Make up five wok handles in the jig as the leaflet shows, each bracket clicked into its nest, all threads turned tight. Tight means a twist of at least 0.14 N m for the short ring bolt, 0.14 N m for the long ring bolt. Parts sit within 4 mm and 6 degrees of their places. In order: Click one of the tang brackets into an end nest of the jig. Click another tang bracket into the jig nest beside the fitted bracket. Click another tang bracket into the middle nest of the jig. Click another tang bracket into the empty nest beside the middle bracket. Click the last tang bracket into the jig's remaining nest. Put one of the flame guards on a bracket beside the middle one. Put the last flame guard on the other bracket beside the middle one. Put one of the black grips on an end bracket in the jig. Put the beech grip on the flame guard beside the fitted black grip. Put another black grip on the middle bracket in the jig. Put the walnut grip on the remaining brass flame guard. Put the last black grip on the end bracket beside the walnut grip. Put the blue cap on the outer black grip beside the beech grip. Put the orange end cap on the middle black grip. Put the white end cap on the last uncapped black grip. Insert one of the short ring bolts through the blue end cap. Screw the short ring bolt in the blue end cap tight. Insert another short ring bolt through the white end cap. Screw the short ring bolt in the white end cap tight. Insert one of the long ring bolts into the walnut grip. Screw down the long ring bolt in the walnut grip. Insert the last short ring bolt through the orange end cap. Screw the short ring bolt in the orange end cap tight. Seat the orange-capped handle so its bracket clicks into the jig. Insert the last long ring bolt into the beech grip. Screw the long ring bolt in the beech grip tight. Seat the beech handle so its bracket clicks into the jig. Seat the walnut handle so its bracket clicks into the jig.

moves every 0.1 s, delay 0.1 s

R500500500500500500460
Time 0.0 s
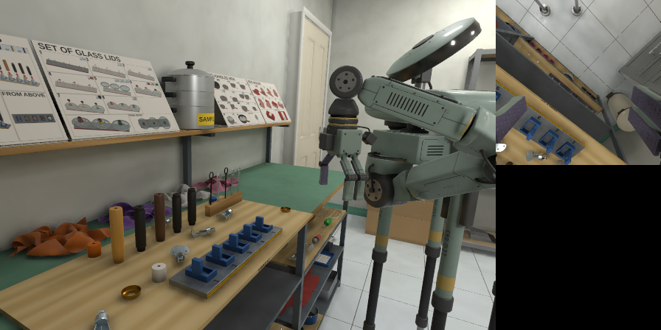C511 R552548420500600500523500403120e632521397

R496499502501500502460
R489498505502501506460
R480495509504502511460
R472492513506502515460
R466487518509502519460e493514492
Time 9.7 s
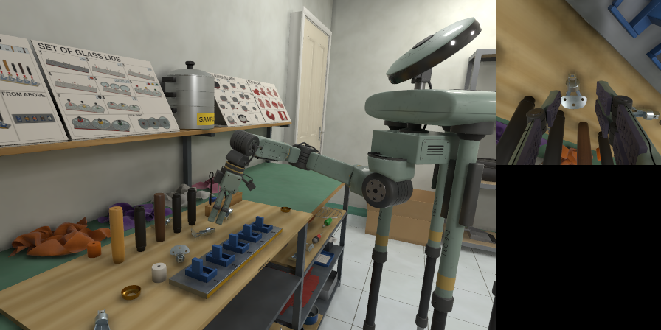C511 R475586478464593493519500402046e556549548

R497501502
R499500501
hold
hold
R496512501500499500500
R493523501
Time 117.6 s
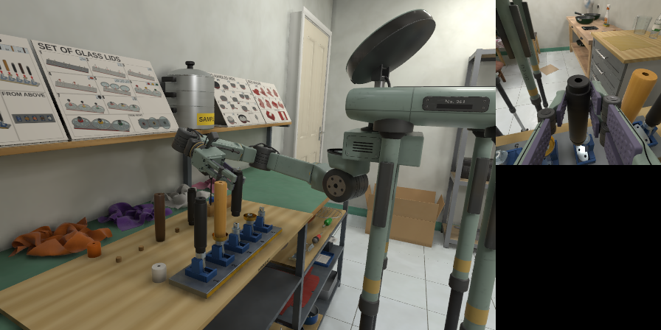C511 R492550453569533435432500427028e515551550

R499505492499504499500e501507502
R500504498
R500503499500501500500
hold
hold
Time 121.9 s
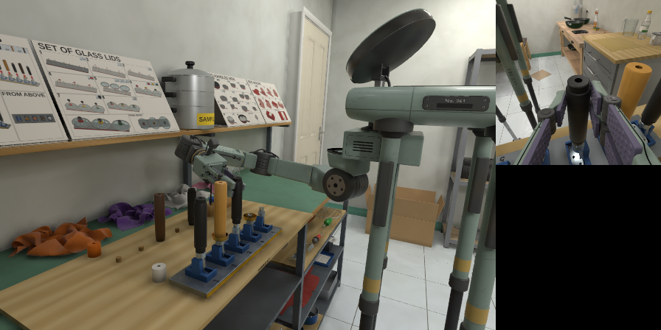C511 R492554450565531431427500431028e516558551

R499503500
hold
hold
hold
R500504500
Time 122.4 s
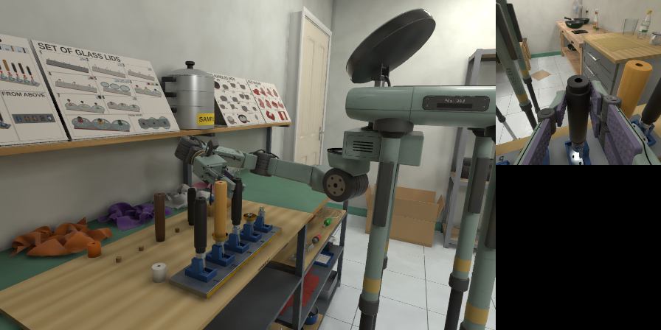C511 R491555450565531431427500431028e516558551

R500508500e501501501
R500508500
R500506501
hold
R500501500
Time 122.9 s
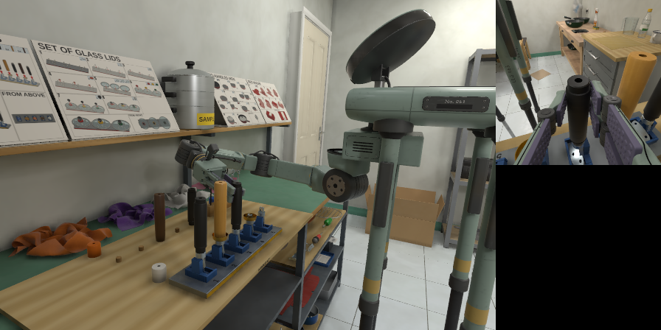C511 R491558450565531431427500431028e516559552

hold
hold
R500501500500500500527
hold
R500500500
hold
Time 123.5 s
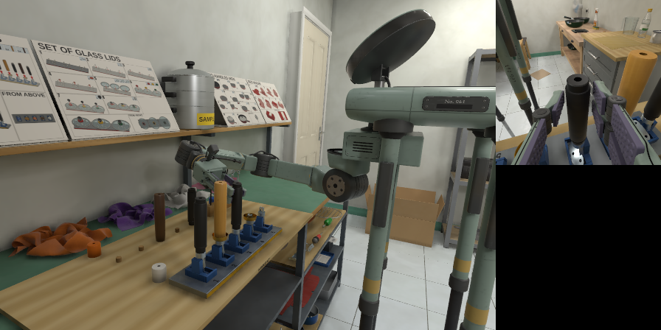C511 R491558450565531431427500431040e516559552

hold
hold
R495498505
R486493515
R475491521503500503500
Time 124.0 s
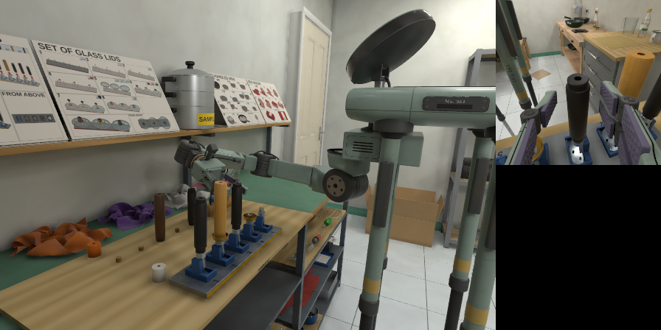C511 R489557453565531431427500431055e516559552

R467493520508500508500e490474488
R464496515514500513500e487463482
R464499509518500517500e488458478
R464501505520500519500e489458475
R463502504521500520500e490460472
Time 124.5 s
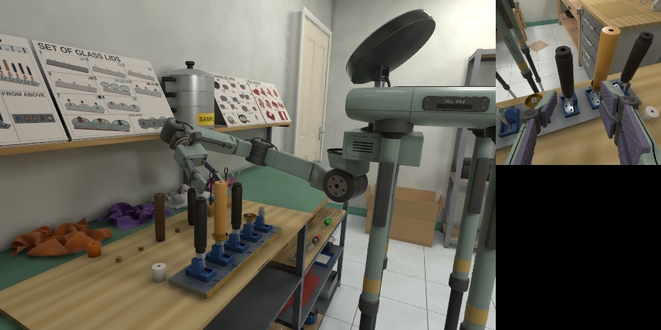C511 R472555460556558441427500432055e512545545

R463502505521499520500e493463472
R463503505521499521500
R463503505520500521500
R463504505520500520500
R464505505520500520500
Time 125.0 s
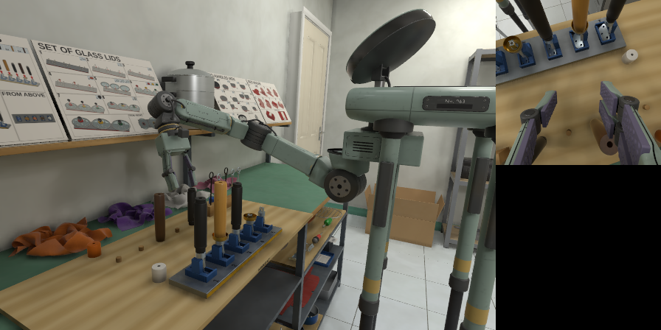C511 R452556464529591470427500431055e507527530

R465506505519500519500
R470506505516500516500
R477506504512500512500
R486505502507500508500
R493503501503500504500
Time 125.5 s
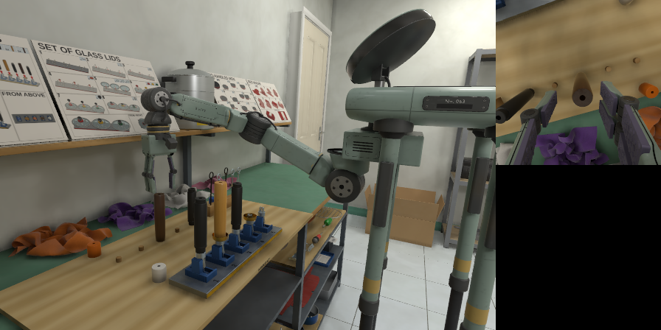C511 R436559466502600498427501431055e506519519

R496502500502500502500
R498501500
hold
R500500500500500501500
hold
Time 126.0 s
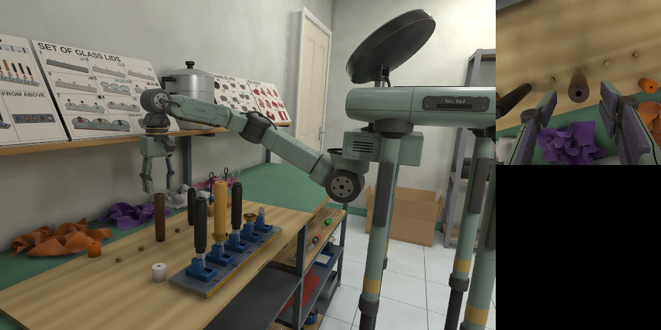C511 R435560466501600500427500431055e506519518

hold
R500512500
R500524500
R500527500
R500522500
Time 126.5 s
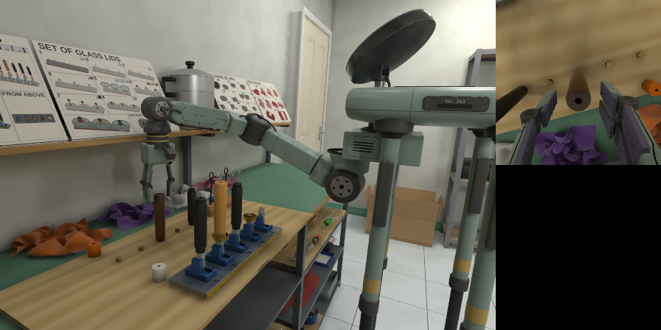C511 R435567466500600500427500431055e505521520

R500513500
hold
hold
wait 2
R500500500500500500460
R500500500500500500460
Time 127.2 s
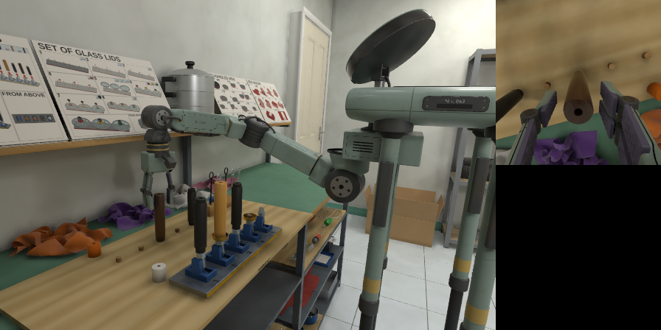C511 R435571466500600500427500431055e505523522

R500500500500500500460
R500500500500500500460
R500500500500500500460
R500500500500500500465
hold
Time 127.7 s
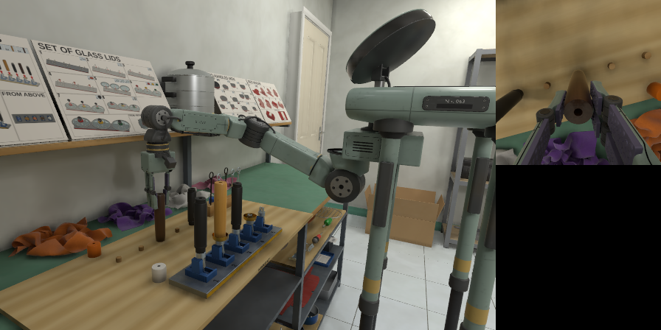C511 R435571466500600500427500431030e505523522

hold
hold
hold
R500497500
R500486500e503491495
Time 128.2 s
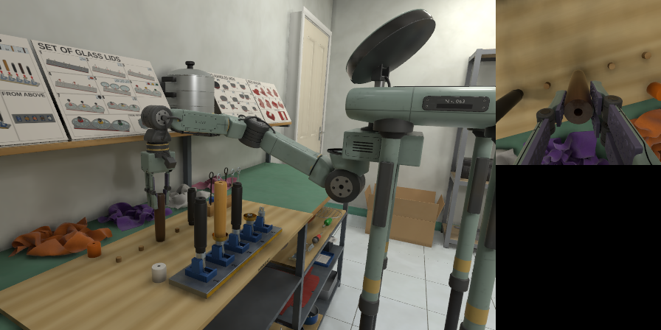C511 R435571466500600500427500431030e505523522

R503473500e504487494
R516467500e506492504
R531467500e511491514
R541472501e517488520
R547475500e515494522
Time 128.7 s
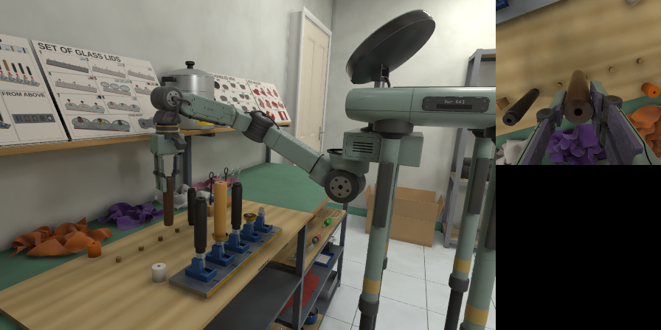C511 R447555466499600500427499431029e511517526

R550478500e516496522
R550481501e519491520
R553483500
R553487500
R555491500500500498500e512504519
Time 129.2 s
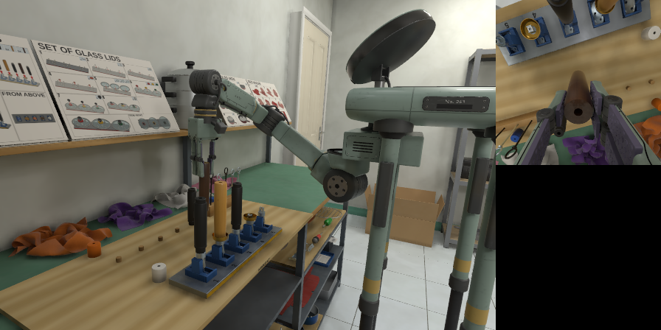C511 R474545466499600500427499431029e522512538

R555494500e509508518
R551497500
R546498500
R535501500
R522505500
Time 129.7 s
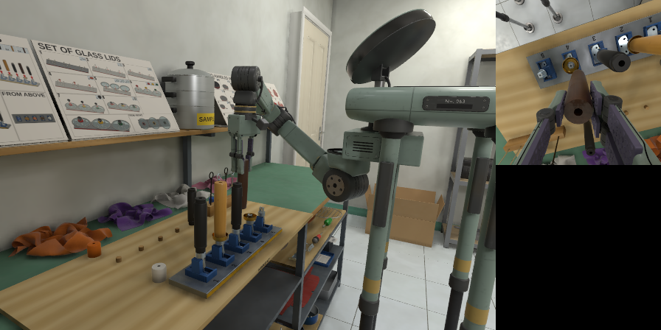C511 R499543466499600500427500431029e528513545

R510506500
R503505500
R501503500
R500502500
hold
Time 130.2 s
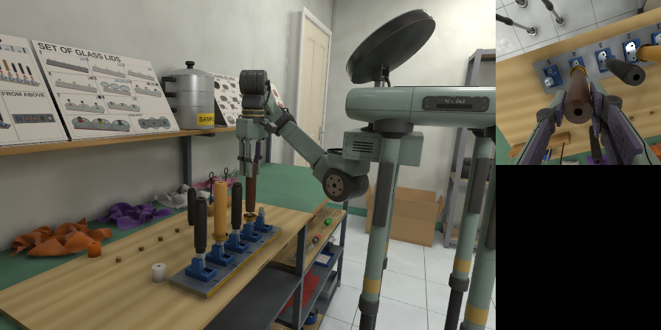C511 R503546466500600500427500431029e529514547

hold
hold
R501502499
R501504499
R500505499
R500504499
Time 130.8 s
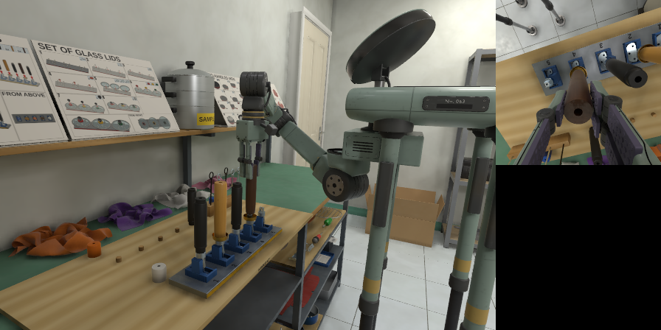C511 R503547465500600500427500431029e529514547

R500503500
R500503500
hold
hold
R500500500
hold
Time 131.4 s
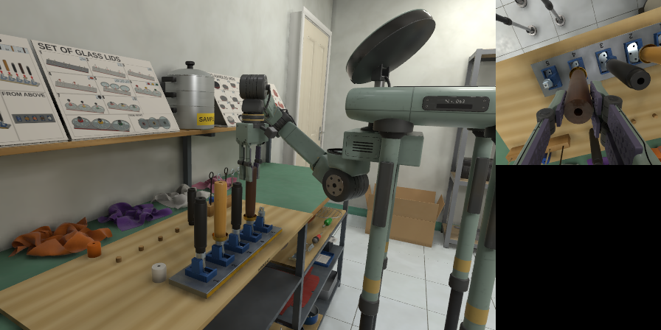C511 R503548465500600500427500431029e529515547

hold
R500504500
R500507500
R500507500
R500505500
hold
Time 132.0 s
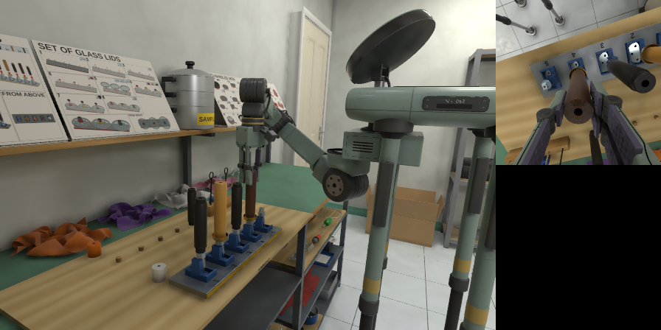C511 R503551465500600500427500431029e528516548

hold
hold
hold
R500500500500500500526
hold
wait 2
